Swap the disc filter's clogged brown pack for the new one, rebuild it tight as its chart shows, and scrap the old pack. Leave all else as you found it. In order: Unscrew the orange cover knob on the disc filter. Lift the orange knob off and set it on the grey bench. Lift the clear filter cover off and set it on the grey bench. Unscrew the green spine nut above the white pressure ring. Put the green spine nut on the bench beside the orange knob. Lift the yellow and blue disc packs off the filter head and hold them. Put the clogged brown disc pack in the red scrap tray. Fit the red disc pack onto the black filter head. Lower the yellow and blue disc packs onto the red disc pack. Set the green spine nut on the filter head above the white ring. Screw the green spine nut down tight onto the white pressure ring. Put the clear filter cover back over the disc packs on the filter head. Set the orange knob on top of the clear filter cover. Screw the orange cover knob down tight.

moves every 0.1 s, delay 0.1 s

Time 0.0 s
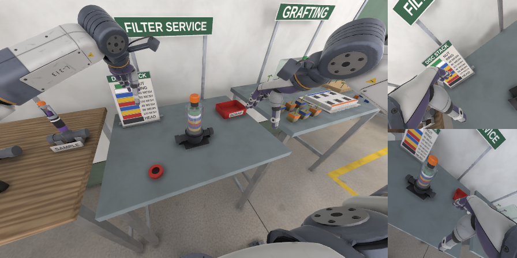C541 R556560338500600500465500594096t515488623i521606624m504606625r487607622l472604602e632550286 L447556364500600500535500406096t515512623i521394624m504394625r487393622l472396602e401533282

hold
R500498500 L500498500
R500494500e500494500 L500494500e500494500
R500488500e500489501 L500488500e500488500
R500482500e500483501 L500481500e500481500
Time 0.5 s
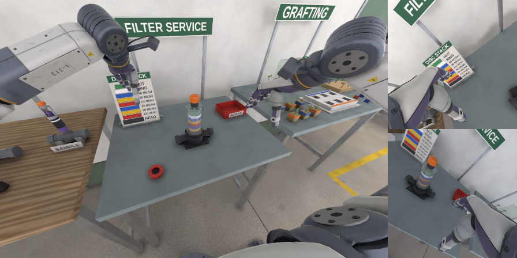C541 R556560338500600500465500594096t515488623i521606624m504606625r487607622l472604602e632550285 L447555364500600500535500406096t515512623i521394624m504394625r487393622l472396602e401533282

R500476500e500473498 L500476500e500477500
R500470500e501464495 L500470500e501473500
R500470500e501466496 L500470500e501472500
R500472500e500470498 L500472500e501473500
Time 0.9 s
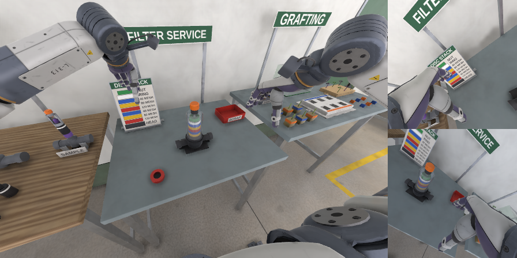C541 R556559338500600500466500594096t515488623i521606624m504606625r487607622l472604602e632549284 L447554364500600500535500406096t515512623i521394624m504394625r487393622l472396602e401533282

R500475500e500475500 L500475500e500475500
R500476500e500476500 L500476500e500476500
R500477500e500478501 L500477500e499477500
R500475500e500475500 L500476500e500475500
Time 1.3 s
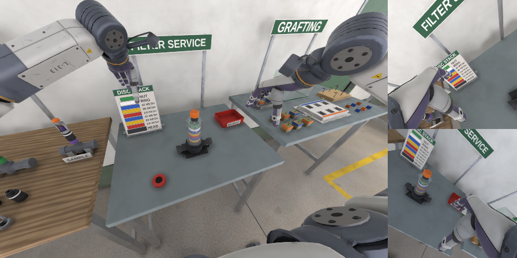C541 R556558338500600500465500594096t515488623i521606624m504606625r487607622l472604602e632546284 L447554364500600500535500406096t515512623i521394624m504394625r487393622l472396602e402532282

R500475500e500475500 L500475500e500475500
R500475500e500475500 L500475500e500475500
R500475500e500475500 L500475500e500475500
R500475500e500474500 L500475500e500475500
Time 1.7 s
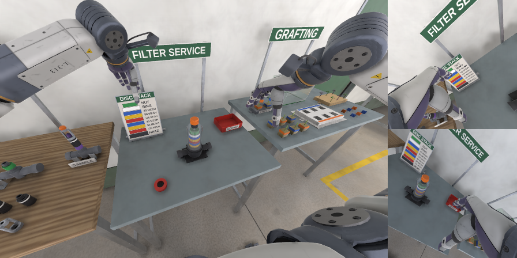C541 R556558338500600500465500594096t515488623i521606624m504606625r487607622l472604602e632548284 L447554364500600500535500406096t515512623i521394624m504394625r487393622l472396602e402533282

R500476500e500476501 L500476500e500475500
R500476500e500478502 L500476500e500476500
R500475500e500476501 L500475500e500475500
R500477500e500479502 L500477500e499476500
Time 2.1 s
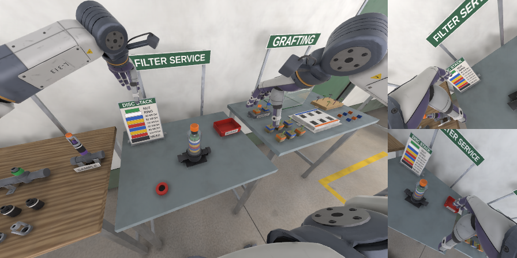C541 R556559338500600500465500594096t515488623i521606624m504606625r487607622l472604602e632548284 L447554364500600500535500406096t515512623i521394624m504394625r487393622l472396602e402533282

R500481500e499487506 L500482500e498478500
R500488500e499494506 L500489500e498485499
Re499498503 L500495500
hold
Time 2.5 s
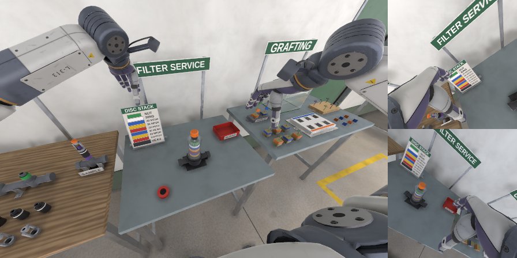C541 R556560338500600500466500594096t515488623i521606624m504606625r487607622l472604602e632551286 L447556364500600500535500406096t515512623i521394624m504394625r487393622l472396602e401533282

hold
R500499500
hold
hold
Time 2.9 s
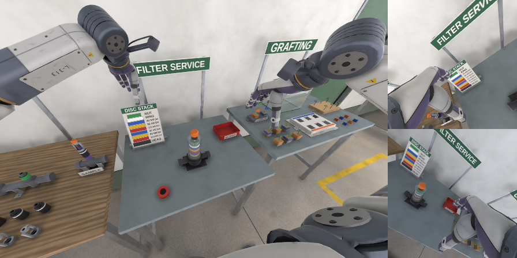C541 R556560338500600500465500594096t515488623i521606624m504606625r487607622l472604602e632550285 L447556364500600500535500406096t515512623i521394624m504394625r487393622l472396602e401532282

B500495500
B500483500
B500466500
B500453500
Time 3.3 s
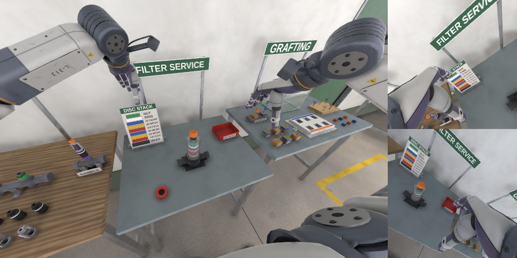C541 R556559338501600500466500594096t515488623i521606624m504606625r487607622l472604602e632550285 L448556364501600500535500406096t515512623i521394624m504394625r487393622l472396602e402532282

B499447500
B499447500
B500456500
B500472500
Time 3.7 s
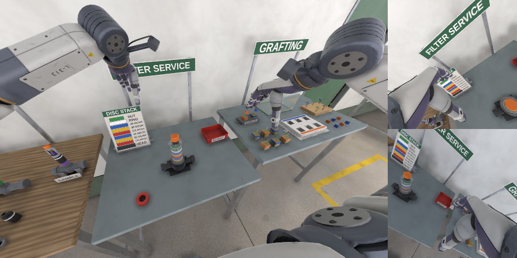C541 R555560338500600500465500594096t515488623i521606624m504606625r487607622l472604602e628550284 L447556364500600500535500406096t515512623i521394624m504394625r487393622l472396602e397532281

B500489500
hold
hold
hold
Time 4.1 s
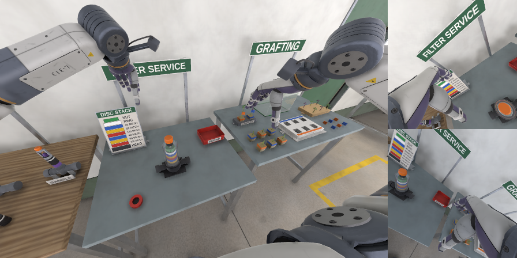C541 R556560338500600500465500594096t515488623i521606624m504606625r487607622l472604602e632550285 L447556364500600500535500406096t515512623i521394624m504394625r487393622l472396602e402532282

hold
hold
hold
hold
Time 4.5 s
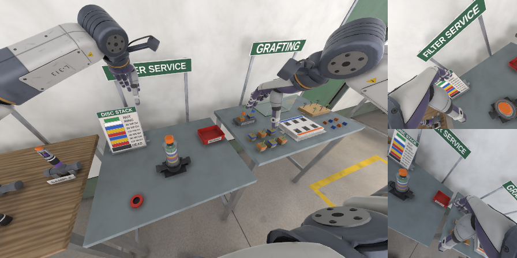C541 R556560338500600500465500594096t515488623i521606624m504606625r487607622l472604602e632550285 L447556364500600500535500406096t515512623i521394624m504394625r487393622l472396602e401532282

hold
hold
Ri501500500r500489501l500498501
Ri502500500m501500500r500458494l502476507
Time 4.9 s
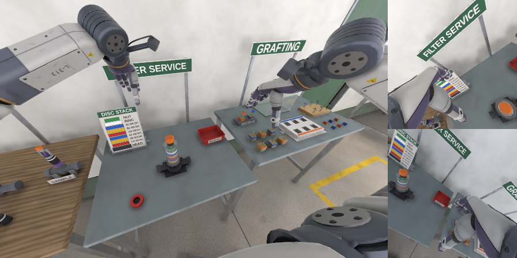C541 R556560338500600500465500594096t515488623i521606624m504606625r487607622l472604602e632550285 L447556364500600500535500406096t515512623i521394624m504394625r487393622l472396602e401532282

Rm502500500r502436467l506446496
Ri502500500m502500500r503447447l507438468
Rr502475452l504460454
Rl502487464
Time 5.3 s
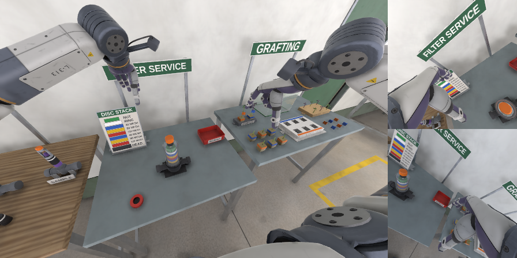C541 R556560338500600500465500594096t515488623i524605624m506606625r490539574l478538578e632550285 L447556364500600500535500406096t515512623i521394624m504394625r487393622l472396602e401532282

hold
Rr500500498
Rl501500498 Lm500502500
Rr500500499 Li498500500m500519499r500511501l500502501
Rl500500498 Li496500500m500544485r500542494l502524507
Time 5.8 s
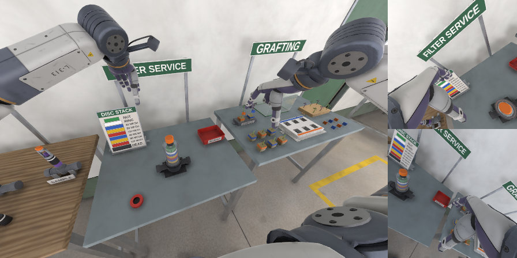C541 R556560338500600500465500594096t515488623i524605624m506606625r490540567l479539563e632550285 L447556364500600500535500406096t515512623i521394624m504395625r487393622l472396602e401532282

Rl500500498 Li495500500m502556462r502564467l506554496
Lm502543456r503553448l507562468
Rl500500498 Li498500500m502520467r502525452l504540454
Lm501505486l502513464
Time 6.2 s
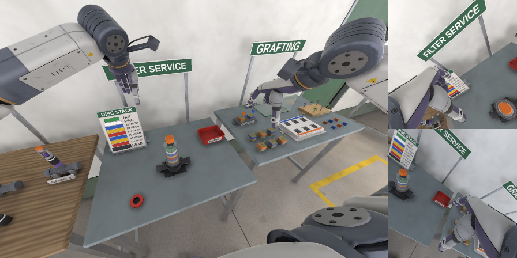C541 R556560338500600500465500594096t515488623i524605624m506606625r490540566l478539561e632550285 L447556364500600500535500406073t515512623i516395624m505452592r489456593l477448599e401532282

Lm500501493
Rt500501500i500499500m500499500 Lt500499500i499501500m500500495r500500497l501499493
Rt500512501i500485501m500488500 Lt500489501i499511501
Lt500488501
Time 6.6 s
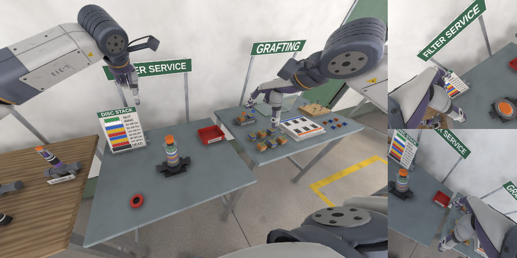C541 R556560338500600500465500594096t515488623i524605624m506606625r490540566l478539560e632550285 L447556364500600500535500406071t515512623i515395624m506457576r490460567l479461563e401532282

Rt500514501i500487500m500488500 Lt500492501i500508501
Rt500511500i500489500m500488500 Lt500494500i500505500
Rt500512500i500490500m500488500 Lt500495501i500506501
Rt500506500i500495500m500489500 Lt500489501i501511501m500500498r500500498l500500498
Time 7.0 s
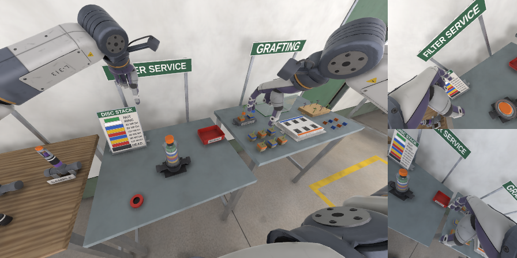C541 R556560338500600500465500594071t515503625i524588625m506592625r490540566l478539560e632550285 L447556364500600500535500406054t515501624i515406625m506457574r490460566l479460559e401532282

Rt500505500i500496500m500495500 Lt500499500i501500500m500500501r500500501l500501500
Rt500501500i500499500m501500500 Li500497499m500500501r500500501
Rt500506500i500496500m500499500r500500499l501500499 L501501500500500499500m500500501
Rt500502500i500499500r501500500l501500500 L504502499500500496500
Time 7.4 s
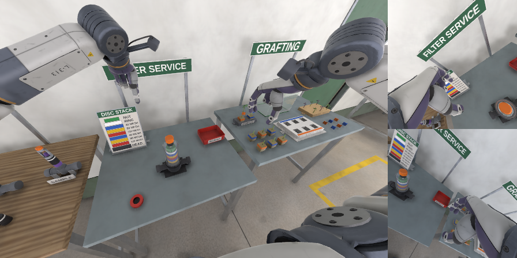C541 R556560338500600500465500594056t515511624i524581625m506582625r490540566l478539559e632550285 L447556364500600500535500406048t515496625i515410625m506457574r490460566l478461559e401532282

Rt500506500i500497500m500496500r500500499 L508504499500499492500
Rt500499500i500501500m500499500r500500501 L512506498500498487500e494506498
Rt500499500 L516508497499497482500e492506496
Rt500498500 L521508495499496477500e490510496
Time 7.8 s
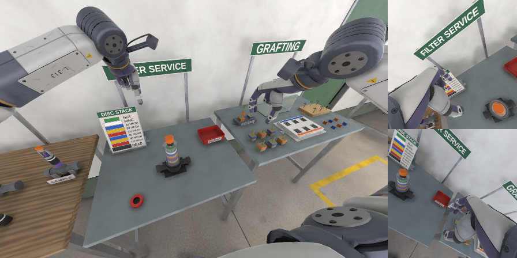C541 R556560338500600500465500594050t515515624i524579625m506580625r490540566l479539559e632550285 L451557363512599500536496407050t515498624i515409625m506457574r490460566l478461559e399535281

L525507494498495473500e489512495
L527504492496494468500e487515494
L529500490494492463500e486518494
L530495487491490459500e484521492
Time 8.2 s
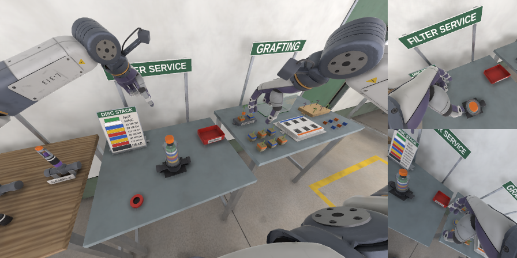C541 R556560338500600500465500594052t515513624i524580625m506580625r490540566l479539560e632549285 L461559361542591499538482409050t515498624i515409625m506457574r490460566l478461559e396538280

L530490485488488456500e483522490
L527483484484486453500e482521487
L522475483480485450500e481523485
L515469483476484447500e481524484
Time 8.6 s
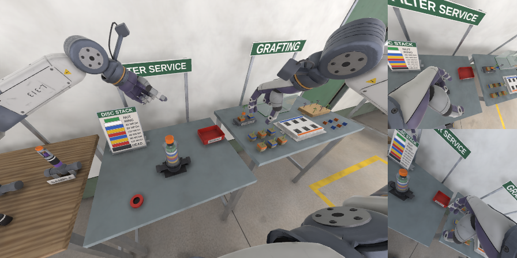C541 R556560338500600500465500594052t515513624i524580625m506580625r490540566l479539560e632550285 L474554356584554499532449420050t515498624i515409625m506457574r490460566l478461559e390546277

L507464484471484444500e481527483
L498461487467484443500e480527479
L487460489462485442500e482525479
L477461492458487441500e482527476
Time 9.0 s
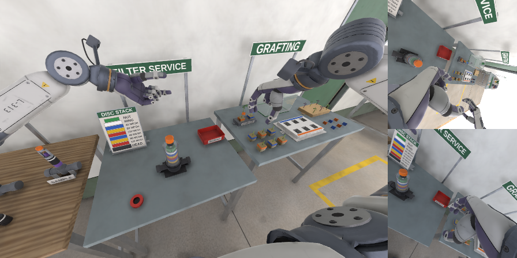C541 R556560338500600500465500594052t515513624i524580625m506580625r490540566l479539560e632550285 L478537350596479516489412453050t515498624i515409625m506457574r490460566l478461559e381557268

L467464494454489439500e482527473
L459470497453491439500e484525473
L452478499450494438500e484524470
L447488501449496437500
